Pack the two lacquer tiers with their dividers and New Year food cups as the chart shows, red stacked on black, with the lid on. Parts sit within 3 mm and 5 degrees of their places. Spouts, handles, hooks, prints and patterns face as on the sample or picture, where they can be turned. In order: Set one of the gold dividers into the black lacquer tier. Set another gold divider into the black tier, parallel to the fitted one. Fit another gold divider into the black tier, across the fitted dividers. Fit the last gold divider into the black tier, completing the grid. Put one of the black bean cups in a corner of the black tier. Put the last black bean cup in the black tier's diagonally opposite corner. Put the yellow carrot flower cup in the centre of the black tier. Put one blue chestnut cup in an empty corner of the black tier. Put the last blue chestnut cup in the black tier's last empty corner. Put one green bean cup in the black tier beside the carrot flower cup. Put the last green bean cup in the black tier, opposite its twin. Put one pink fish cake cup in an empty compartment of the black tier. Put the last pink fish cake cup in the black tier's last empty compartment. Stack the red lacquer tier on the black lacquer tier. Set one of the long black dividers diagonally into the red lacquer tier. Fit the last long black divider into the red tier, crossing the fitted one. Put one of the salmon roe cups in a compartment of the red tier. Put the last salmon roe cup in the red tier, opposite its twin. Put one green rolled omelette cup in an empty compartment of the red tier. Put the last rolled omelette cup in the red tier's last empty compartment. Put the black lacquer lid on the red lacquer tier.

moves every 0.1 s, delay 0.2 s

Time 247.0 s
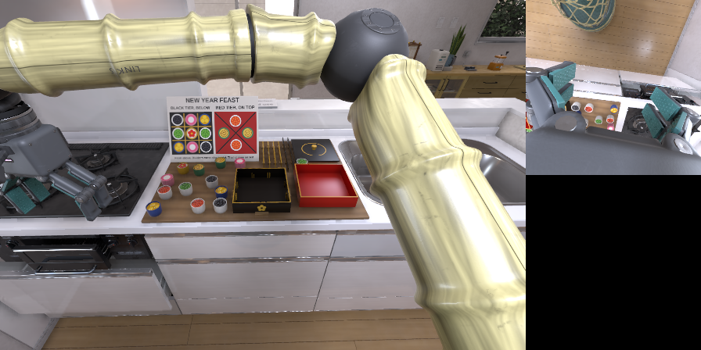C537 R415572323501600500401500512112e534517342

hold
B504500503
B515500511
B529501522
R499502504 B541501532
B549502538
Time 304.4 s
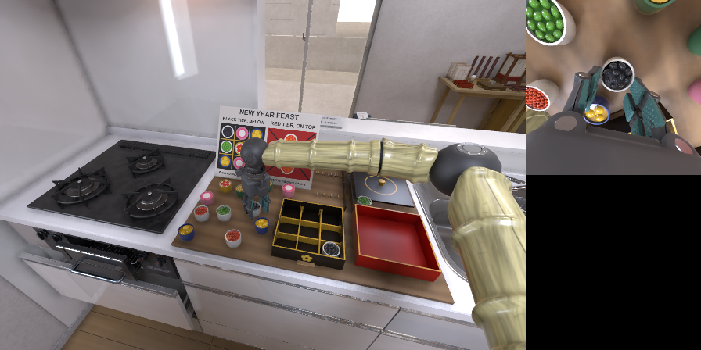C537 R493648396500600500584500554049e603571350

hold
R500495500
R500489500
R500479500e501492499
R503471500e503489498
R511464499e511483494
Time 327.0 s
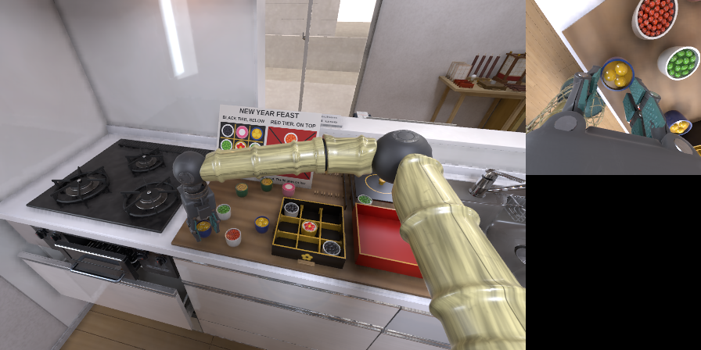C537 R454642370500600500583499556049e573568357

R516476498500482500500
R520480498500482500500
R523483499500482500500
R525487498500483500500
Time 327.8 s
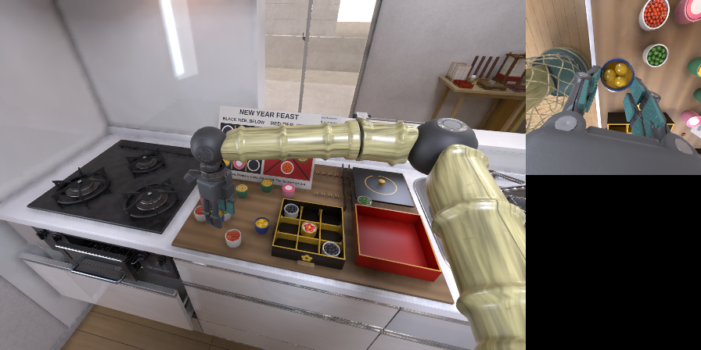C537 R470625369500600501545499589049e589560353

R533497497499482500500e530503489
R534499497500482499500e531504488
R535500497500483499500
R535500497500482500500
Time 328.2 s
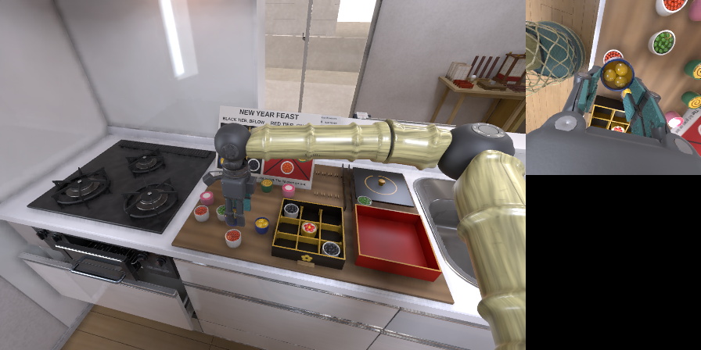C537 R486623368500600501515499599049e606561347

R534501498500482500500
R534502498500482499500
R533504497499483499500e528506484
R531504497499483500500e529509483
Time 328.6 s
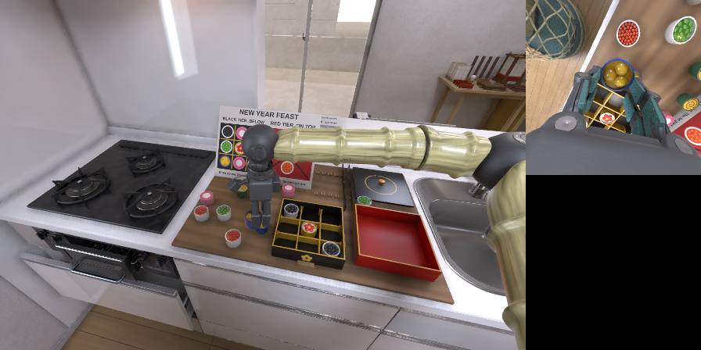C537 R501623367500600501488499599049e621562340

R530506498500482500500
R528508498500482499500
R522511498500485499500
R515512499500487500500
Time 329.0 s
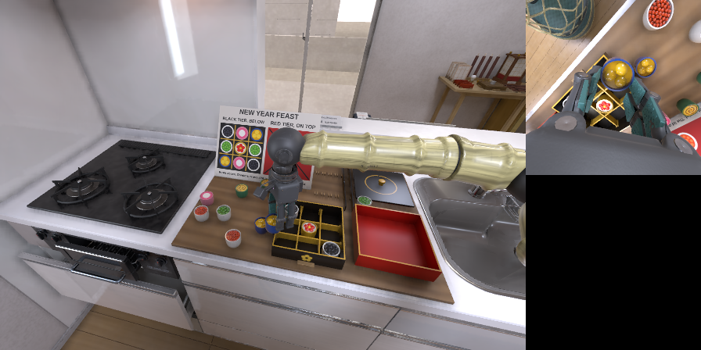C537 R513625366500600501465499594049e630565334

R508512500500491500500
R503510500500496500500
hold
R500501500
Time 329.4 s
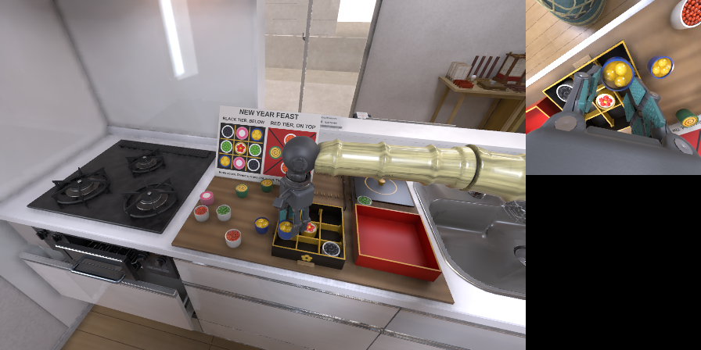C537 R521631366500600501446500584049e636568330

R500500500500500499500
hold
R499500500500500500500
R499503500
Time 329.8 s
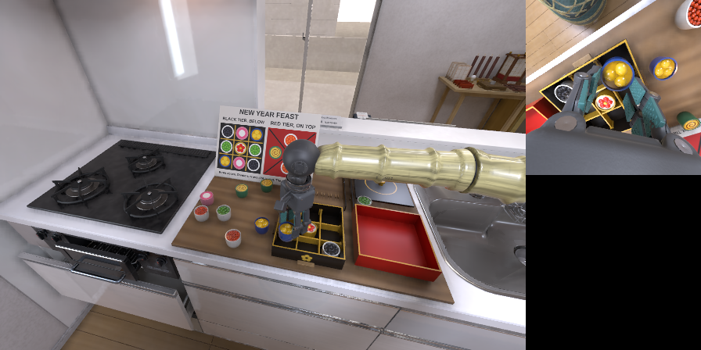C537 R521632366501600500446500584049e636568330

R500508499e501508500
R500514499e499511501
R499517500e500512501
R499518500e499509501
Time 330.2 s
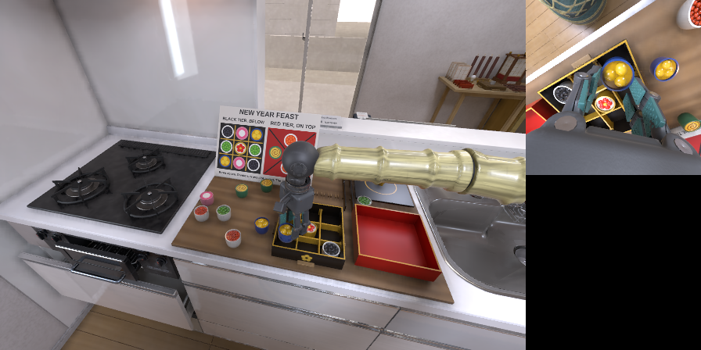C537 R521634366500600500446500584049e636571330

R500518500e501508502
R500516500e501508500
R500512500e501508500
R499510499e501507500
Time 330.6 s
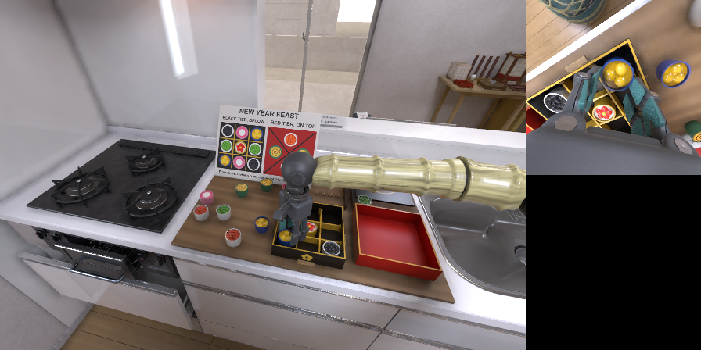C537 R521641365501600500446500584049e636573331

R499506500500500500504e501504500
Re499501500
R500500500
hold
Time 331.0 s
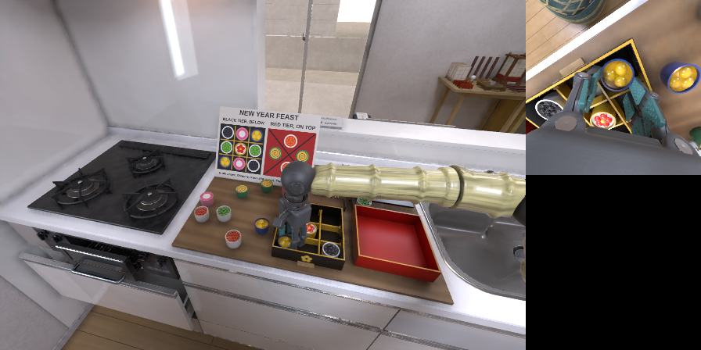C537 R521647366500600500446500584052e636577331

hold
R500500500
hold
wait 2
R499495500
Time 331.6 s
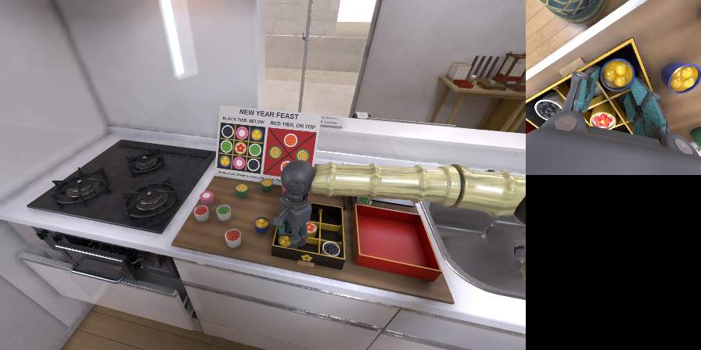C537 R521646366500600500446500584054e636576331

R499490500
R499483500500498500500
R498477501500496500505
R491476504500491500500
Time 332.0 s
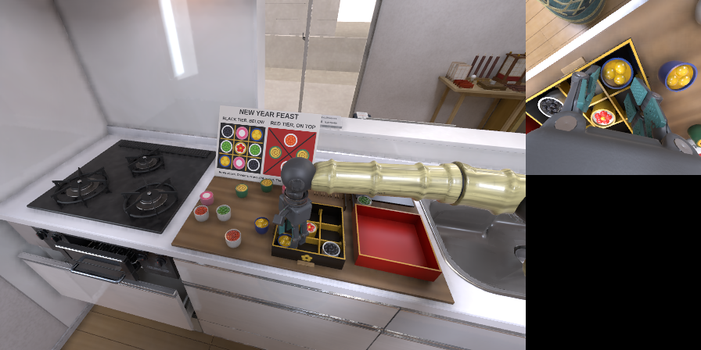C537 R521642366500600500445500584054e636574331

R482479507500487500500
R472486512500484500500e474494518
R466492515500483500500e470501521
R464498516500483500500
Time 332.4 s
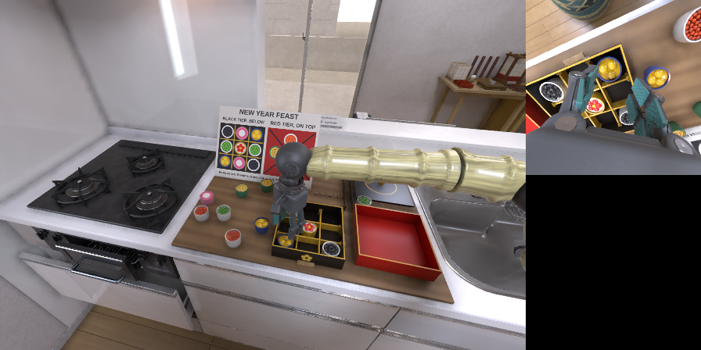C537 R515634368500600501433500575059e632569333

R464502515500483500500
R470506512500485500500
R479509509501488500500
R488510506501492500500
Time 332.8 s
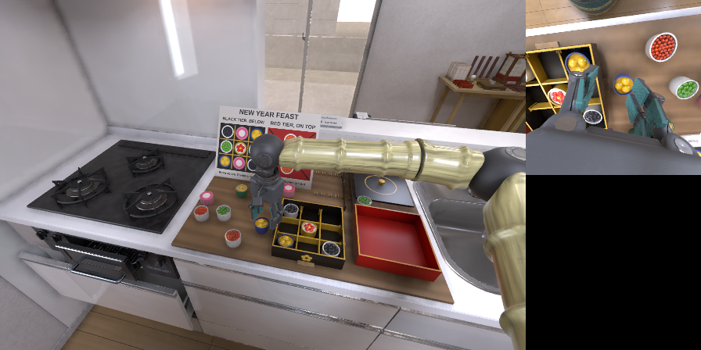C537 R500633374501600500417501555059e618569342

R495508502500495500500
R498504500
R500501500
hold
